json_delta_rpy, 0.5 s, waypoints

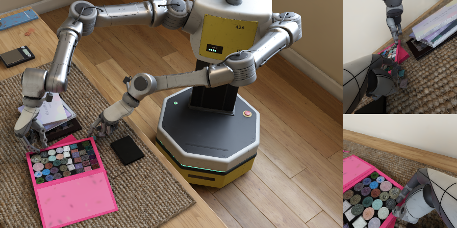R 755 -592 38, 15 46 -88, 75 -63 -20, 3, tips 16 37 134, 17 64 135, 6 47 81, -11 43 72. L 621 -391 9, 13 -12 -98, -71 69 -18, 0, tips 27 -85 102, 32 -119 131, 6 -44 71, -10 -41 63. Camera 1711 -99 1319, -68 -4 -73, -14 99 8

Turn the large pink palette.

{"right": {"position": {"x": -9.9, "y": 3.0, "z": -0.2}, "rotation": {"roll": -0.3, "pitch": 0.2, "yaw": -4.6}, "thumb": {"thumb_x": 0.2, "thumb_y": -0.5, "thumb_z": 0.3}, "index": {"index_x": -0.3, "index_y": 0.2, "index_z": 0.0}, "middle": {"middle_x": 0.4, "middle_y": -0.2, "middle_z": -0.4}, "ring": {"ring_x": -0.2, "ring_y": 0.0, "ring_z": 0.3}}, "left": {"position": {"x": 4.8, "y": 13.0, "z": -0.3}, "rotation": {"roll": 0.1, "pitch": 0.1, "yaw": 0.1}, "thumb": {"thumb_x": 0.1, "thumb_y": 0.3, "thumb_z": 0.2}, "index": {"index_x": -1.9, "index_y": 0.8, "index_z": 0.1}, "middle": {"middle_x": 0.2, "middle_y": 0.1, "middle_z": -1.2}, "ring": {"ring_x": 0.0, "ring_y": 0.0, "ring_z": -0.1}}}
